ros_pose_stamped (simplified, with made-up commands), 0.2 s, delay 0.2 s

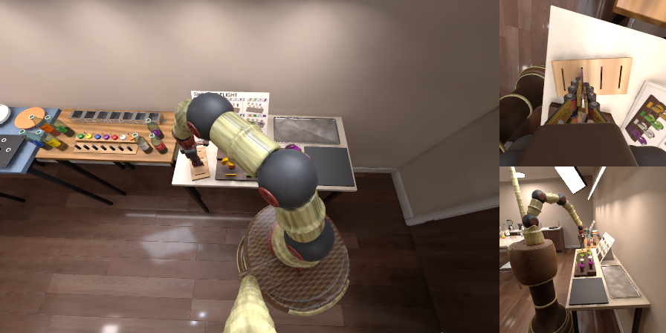R 600 253 77, 1 1 -100, 99 -14 1, 2. Camera 40 174 1032, 40 -17 -90, -37 -93 1
pose: {position: {x: 0.6004, y: 0.2532, z: 0.0773}, orientation: {x: 0.754, y: 0.657, z: 0.005, w: 0.000}}
gripper: {position: 0.0018}

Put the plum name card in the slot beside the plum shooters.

pose: {position: {x: 0.5734, y: 0.2109, z: 0.1679}, orientation: {x: 0.765, y: 0.643, z: 0.006, w: 0.000}}
gripper: {position: 0.0000}
